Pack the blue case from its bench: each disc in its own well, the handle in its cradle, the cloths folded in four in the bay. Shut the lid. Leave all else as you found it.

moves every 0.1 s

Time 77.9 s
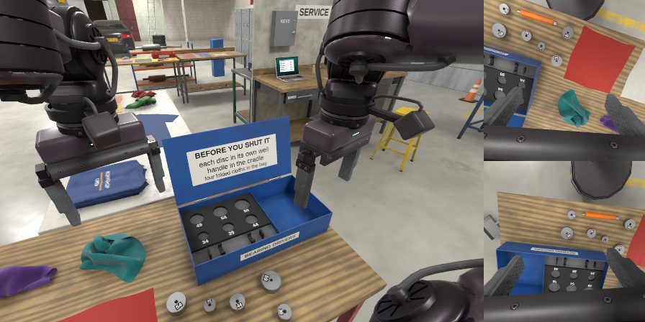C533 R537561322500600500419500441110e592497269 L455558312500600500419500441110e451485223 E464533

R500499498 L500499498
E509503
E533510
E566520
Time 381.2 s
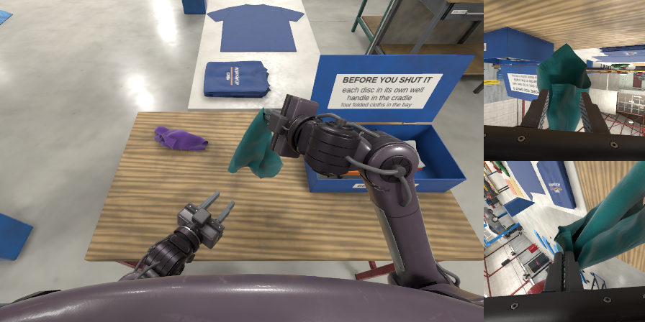C556 R518590345469547583475580445002e586614255 L491640314553528580417496556040e418602194 E500556

R503499499505500490500 L509498496501494498500
R503499499505499490500 L509498496500495498500
R503499499505499489500 L508498496500495498500
R502499499505499489500 L508499496501495498500
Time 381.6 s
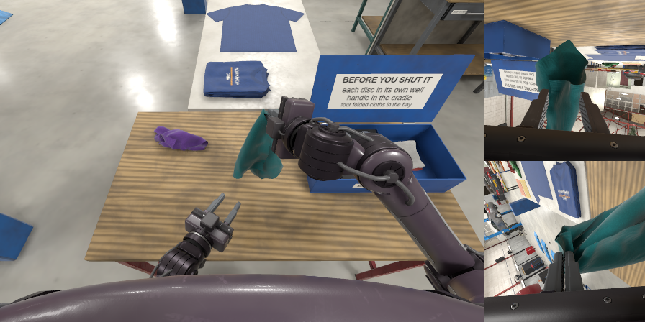C556 R519589345476545586489587451002e600604261 L495640313546526585413498549040e425603191 E500556

R502499499505499489500 L507499496501495499500
R502498498505499489500 L506499496501496499500
R502498498504500491500 L505499497500497499500
R501499499503500493500 L503499498500498499500
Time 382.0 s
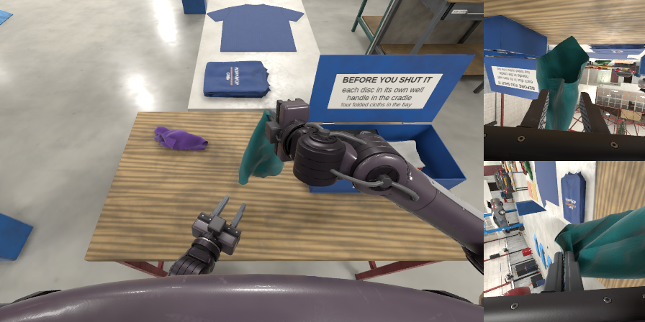C556 R520589345482543589504590457002e610590268 L498639312541525588410499543040e430603188 E500556

R500500499 L501499498500499499500
R499500499500500498500
hold
hold
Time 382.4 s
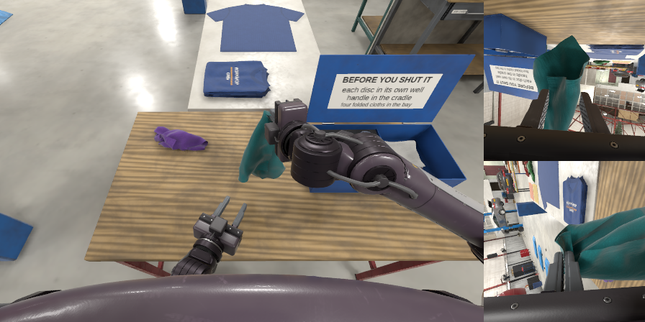C556 R520589345484543589508591458002e610589270 L498639311541525588409500542040e431602188 E500556

hold
hold
hold
hold
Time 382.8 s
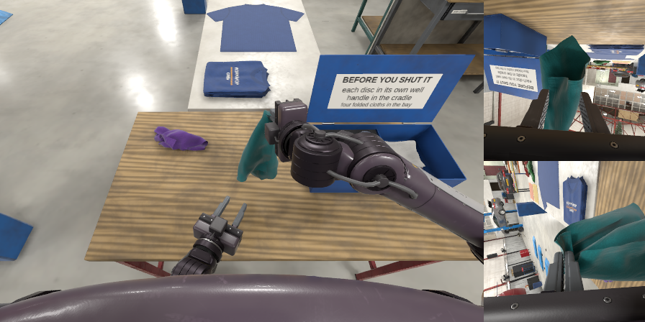C556 R520589345484543589508590458002e610589270 L498639311541525588409500542040e431602188 E500556

hold
hold
hold
hold
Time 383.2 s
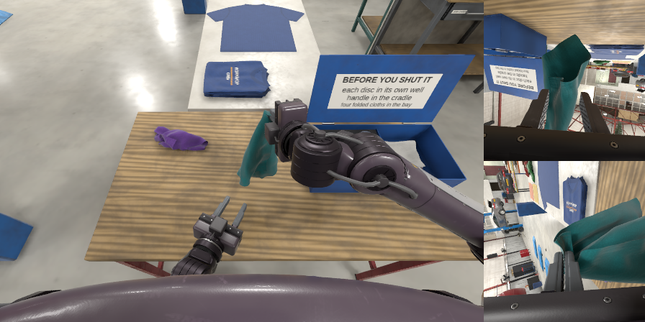C556 R520589345484543589508590458002e610589270 L498639311541525588409500542040e431602188 E500556

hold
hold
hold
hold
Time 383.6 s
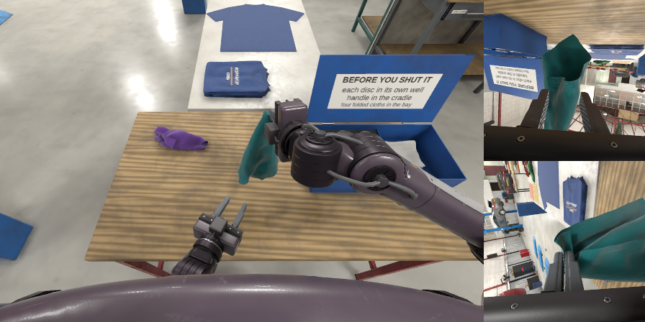C556 R520589345484543589508590458002e610589270 L498639311541525588409500542040e431602188 E500556

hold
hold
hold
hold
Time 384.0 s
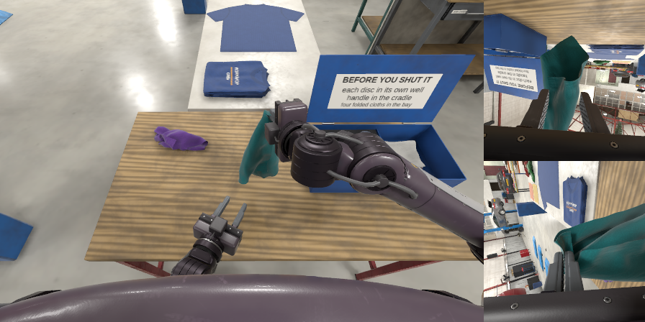C556 R520589345484543589508590458002e610589270 L498639311541525588409500542040e431602188 E500556

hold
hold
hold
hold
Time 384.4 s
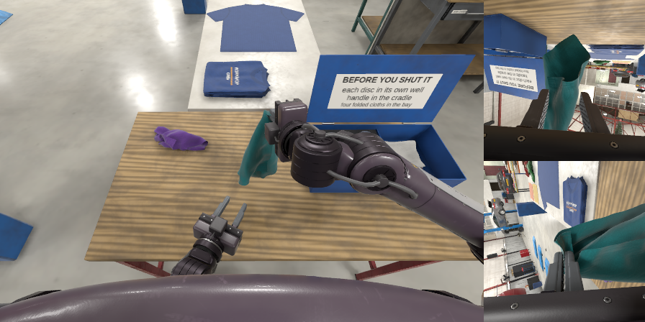C556 R520589345484543589508590458002e610589270 L498639311541525588409500542040e431602188 E500556

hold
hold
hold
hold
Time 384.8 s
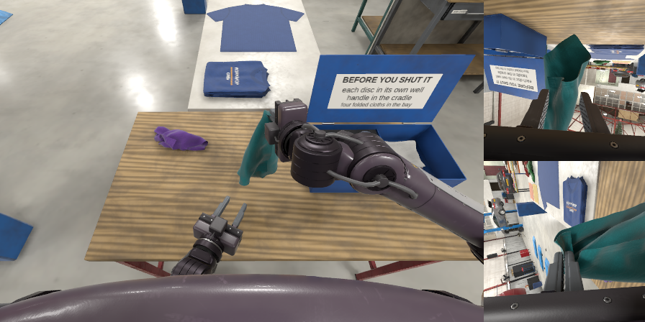C556 R520589345484543589508590458002e610589270 L498639311541525588409500542040e431602188 E500556

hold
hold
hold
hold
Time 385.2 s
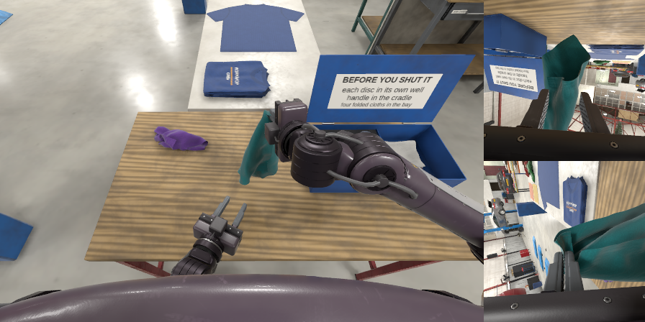C556 R520589345484543589508590458002e610589270 L498639311541525588409500542040e431602188 E500556

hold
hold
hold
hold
R499504494 L492500496498499501500
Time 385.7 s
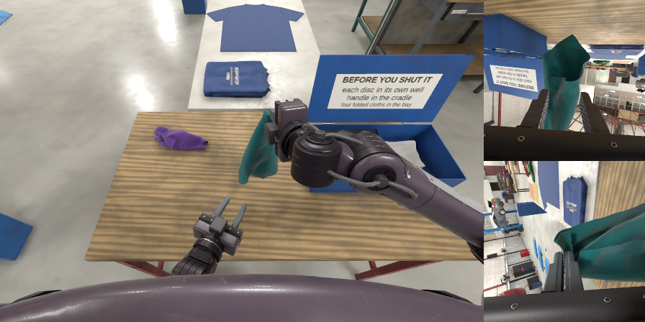C556 R520589345484543589508590458002e610589270 L498639311541525588409500542040e431602188 E500556

R498509490499499500500 L484501493496499502500
R497513485497499500500 L475502489494498503500
R494519481496499501500 L467503486491498504500
R494522480496499501500 L464504485489498504500
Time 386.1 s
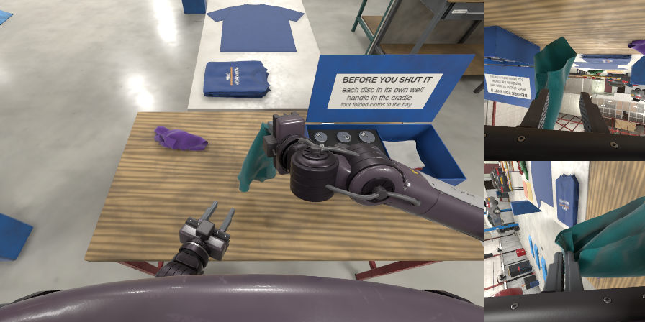C556 R519596339483546587507589455002e614581271 L488640307537535586408500540040e425596184 E500556

R496524483495499500500 L464505487489497504500
R496527489493499500500 L471506490488497505500
R495528494492499500500 L479506493487497505500
R495528499491499500500 L486507496487497504500
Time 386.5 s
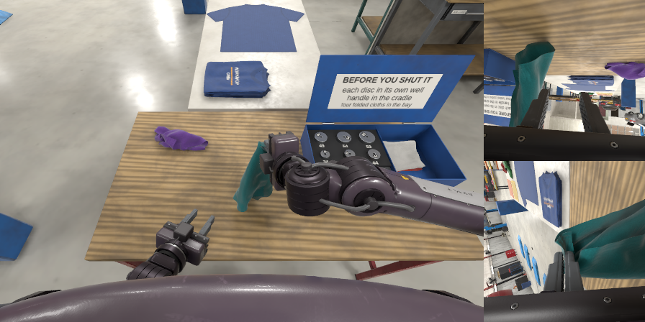C556 R518607335482554582508584447002e615580272 L475643303531553579407501536040e419591181 E500556

R496527504490499500500 L491507498487497504500
R497526507490499499500 L493507500488497503500
R496524508491499499500 L495507500488498503494
R495523510491498499500 L497507500490498503500
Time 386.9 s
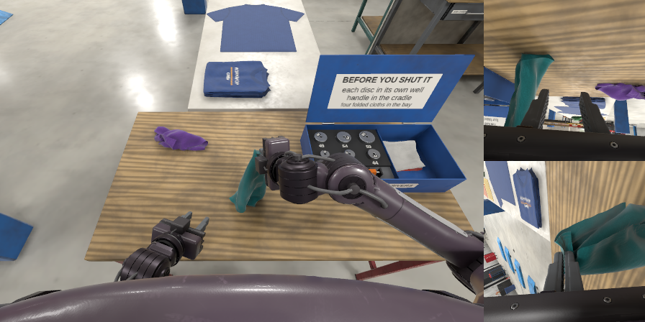C556 R516619338481566573509575435002e604600263 L472646303525569568405502532040e421595184 E500556

R494523512491498499500 L499505501492498502500
R493523514491498499500 L500505501493498502500
R493521515491498499500 L500504500493498502500
R493521515491497498500 L501504500494497502500
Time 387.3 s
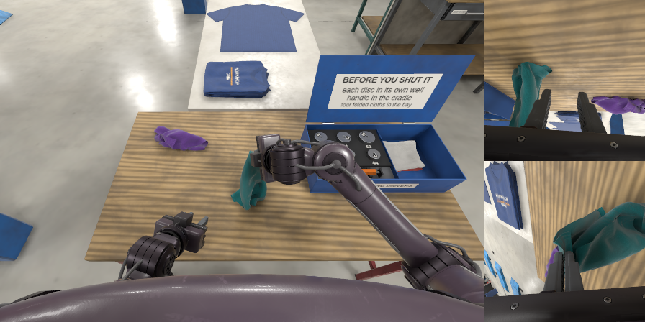C556 R513629344479576562513565425002e589610262 L472649303520577561404503529034e425600187 E500556

R493521515491497498500 L501504501494497502500
R493520515491498499500 L502504501494498502500
R493520515491498499500 L502504501494498502500
R494519515491497499500 L503505501493498502500
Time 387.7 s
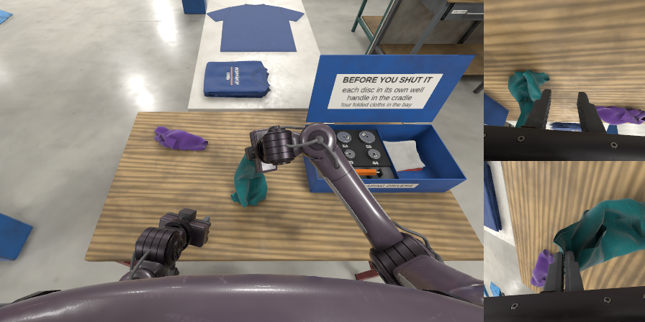C556 R510639352479584550517554417002e578612268 L472651304516583554403502525034e428605192 E500556

R494520515491497498500 L503505501493498502500
R493520515491498498500 L503504501494498502500
R493519515492498498500 L503504500494498501500
R494518514493497498500 L503504500494497501500e498511522
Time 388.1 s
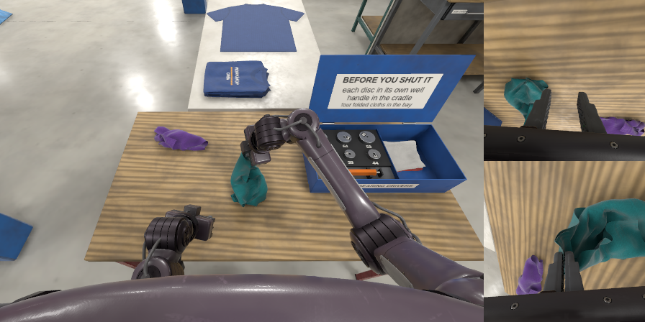C556 R507648359479591537522541412002e569609277 L474653305512588546402503521034e425610202 E500556

R495518513494496497500 L504504500495497501500e498510523
R496518514495496497500 L505504501495498500500e497508522
R495518514495496497500 L505504501495498500500e497508521
R495518514494496497500 L504504501495497500500e499507521
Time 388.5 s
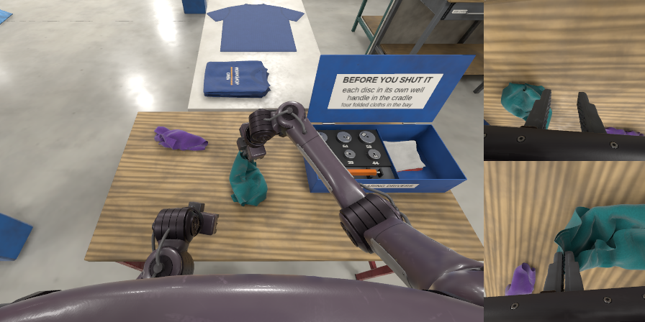C556 R504657365482595527529532410002e564603285 L475655305510592539402503517034e423614211 E500556

R494517514494496497500 L505504501495497500500e501506520
R495517515495496496500 L506504501495498500500
R495518514495496496500 L505504501495498501500
R496517514495497497500 L505503500495498501500
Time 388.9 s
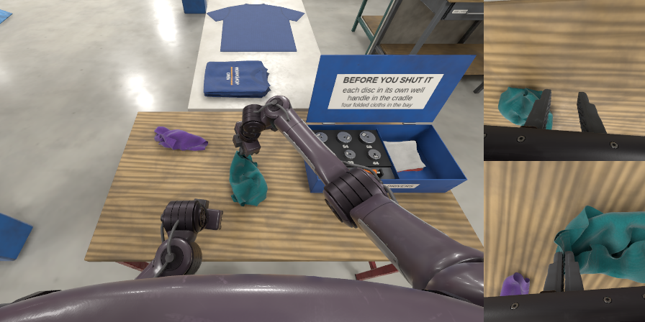C556 R502665372486597517537521409002e554593294 L478658306508594532401504513034e423616219 E500556

R496516514496497497500 L505503501495498500500
R497513511497497497500e464467514 L505503500496498500500
R498508510498498498500e468473508 L504502499497498500500
R499507503497498498500 L503501500498499500500
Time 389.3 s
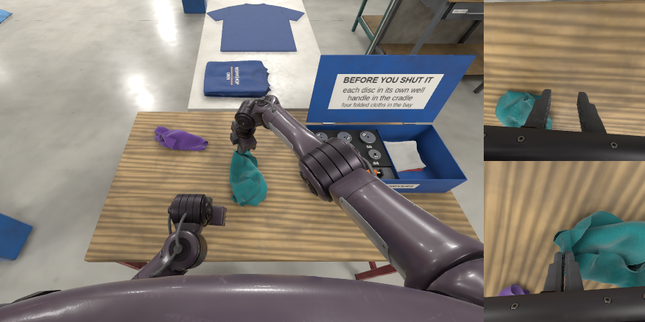C556 R500671379489599511541515410002e540580300 L479659307507596526401504509034e424618224 E500556

R500505496 L502500499
hold
hold
hold
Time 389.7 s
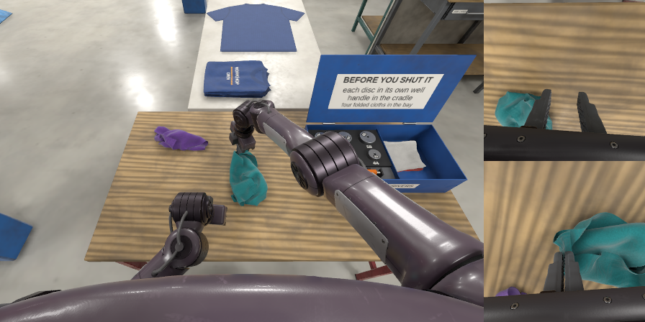C556 R500673379490599509542512410002e537577301 L480659307507597525401505509034e425618224 E500556

hold
R501498497501501503500e506505499 L504501503499498500500
R501498497501502506500e513512497 L508502507498496500500
R502499496501502510500 L513503511498495500500
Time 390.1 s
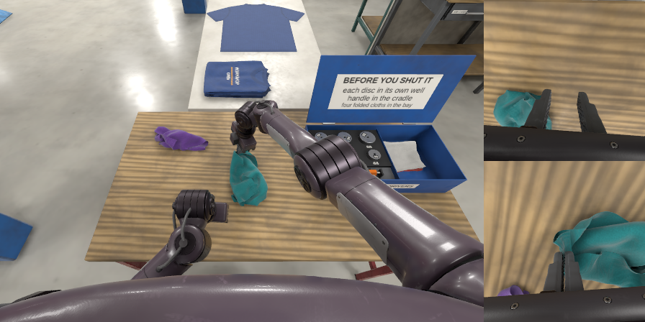C556 R500673379486598510540515410002e540580300 L481660309506597524400505506034e426619228 E500556

R503500496501502513500e522522493 L517504514497494500500
R504500496501503514500e521522491 L518504516496493500500
R503499496502503515500e519518492 L518504516496492499500
R501498496502503516500e516513493 L517505515497492499500
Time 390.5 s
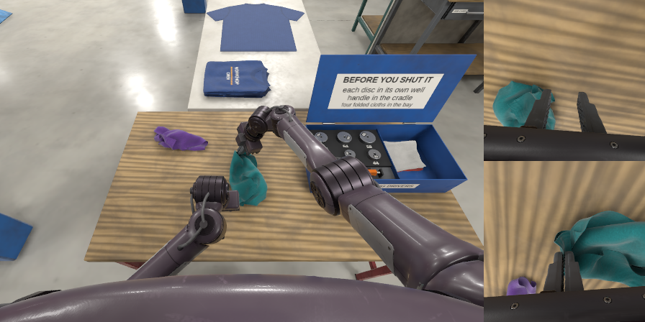C556 R500674378466593513533525409002e549590296 L488662316504598519400505495034e433621238 E500556

R501498496502503516500 L516505515497493499500
R502498496502503516500 L516504516497493499500
R502498497502503516500 L517504516496492499500
R502498498502503515500 L517504516496493500500
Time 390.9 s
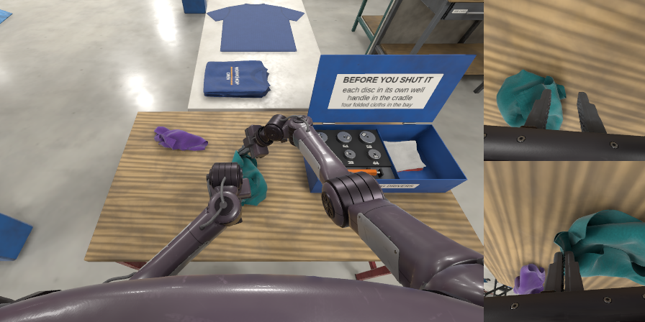C556 R501673377445582518521534408002e555596292 L495665323503599514402506483034e443621247 E500556

R501498497502503514500 L516504515497493500500
R501498497501503511500 L512504512498494499500
R501498497501502507500 L508502508499496499500
L503500503
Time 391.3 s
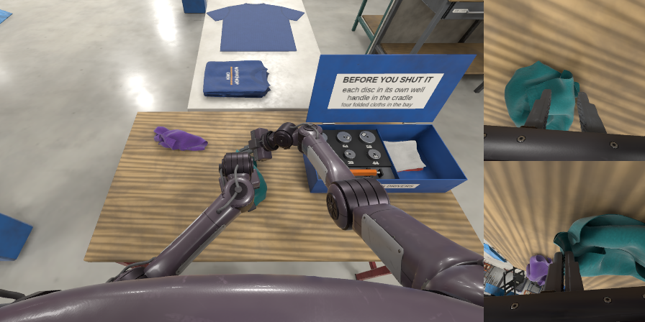C556 R501673377433571522511538408002e557597291 L501667329503599510403505474034e451620252 E500556

R499498497500500501500 L500499500
L499499499500500500500
hold
hold
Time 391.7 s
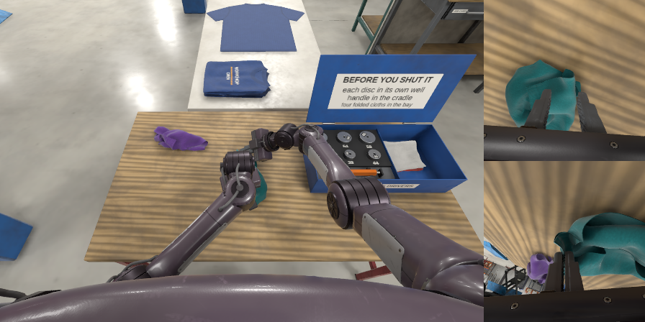C556 R501673377433571522511538408002e557597291 L501667329503599510404505474034e452619253 E500556

hold
R499498497
hold
hold
R500498497
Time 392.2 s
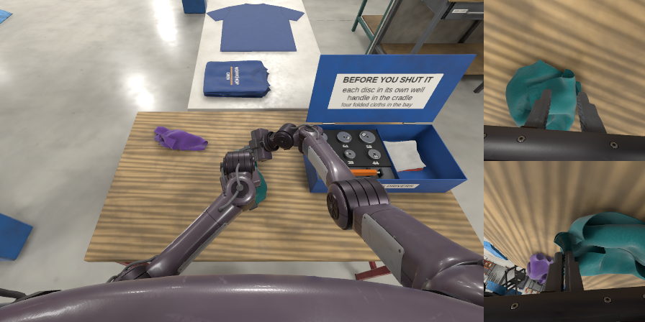C556 R501673377433571522511538408002e557597291 L501667329503599510404505474034e452619253 E500556

hold
hold
hold
L501500499501502502492
L501500499502505504500
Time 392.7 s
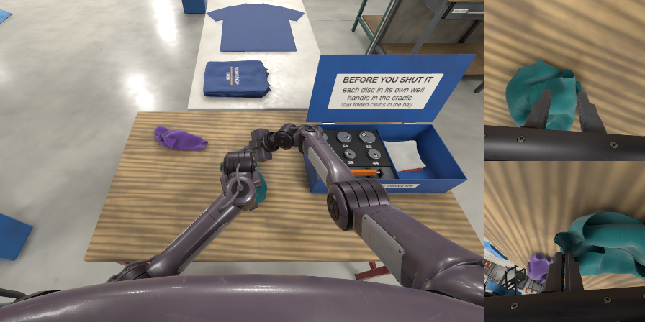C556 R501673377433571522511538408002e557597291 L502667329501599510403504475034e451619253 E500556

L502501498502508506500
L503501498502511508500
L503501498503512509500
L503501498503512510500
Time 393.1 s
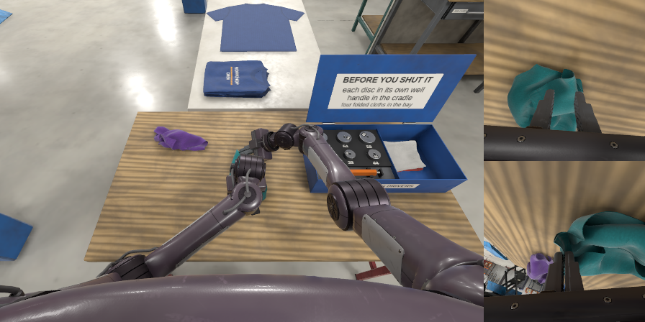C556 R501673377433571522511538408002e557597291 L503667329492599515401493490026e448618258 E500556

L503501498503513510500
L504501499503513509500
L504501498503512509500
L504501498503512510500
